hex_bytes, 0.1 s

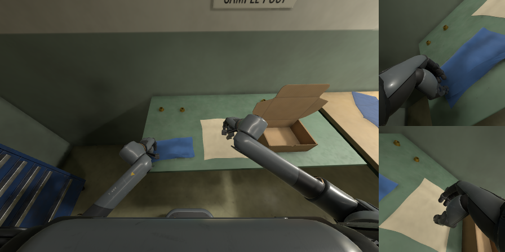R 195 534 371, -2 100 1, -1 -1 100, 36, tips 17 21 123, 26 73 124, 6 73 125, -15 74 120. L -201 641 321, 0 100 0, -1 0 -100, 17, tips 17 -29 123, 25 -62 124, 6 -62 124, -14 -63 121. Base. Head 0 52. Camera 691, 0 79 61, 100 0 0

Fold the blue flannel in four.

8008008008008008009F18008008008008008008008008008008008007FA7ED846800800800DA78007DD7F77FC8147FC8008157FB800800800800800800800800
